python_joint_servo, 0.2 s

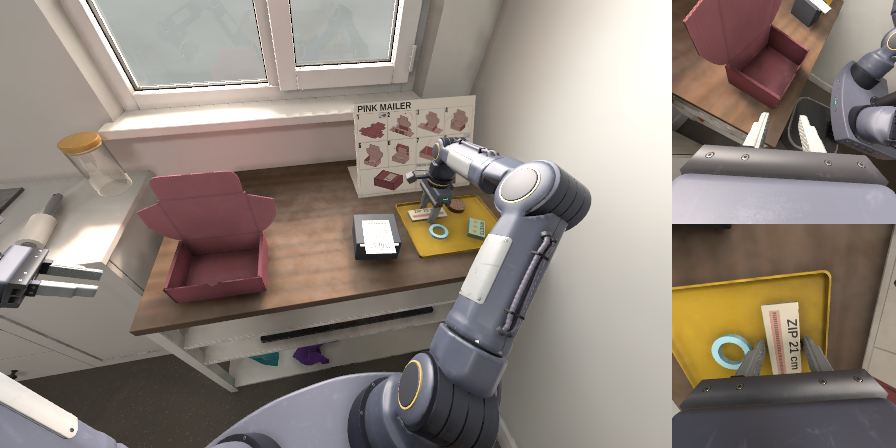R joints 36 39 17 65 -30 72 -97, 518 -488 778, 0 0 -100, 99 -15 0, 55. L joints 5 27 -41 75 37 104 -113, 435 346 919, 0 -74 -67, -94 -23 25, 42. Torso joints 342. Base. Head -18 47. Camera 49 -25 1356, 65 -21 -73, -31 -95 0
right.servo_j([0.633, 0.674, 0.298, 1.127, -0.529, 1.255, -1.691])
right.gripper.move(0.055)
left.servo_j([0.086, 0.465, -0.716, 1.310, 0.652, 1.812, -1.971])
left.gripper.move(0.042)
torso.move(0.342)
base.move(0.000, 0.000, 0.000)
head.move(-0.314, 0.819)

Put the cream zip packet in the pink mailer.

right.servo_j([0.633, 0.675, 0.298, 1.126, -0.529, 1.256, -1.691])
right.gripper.move(0.051)
head.move(-0.311, 0.819)
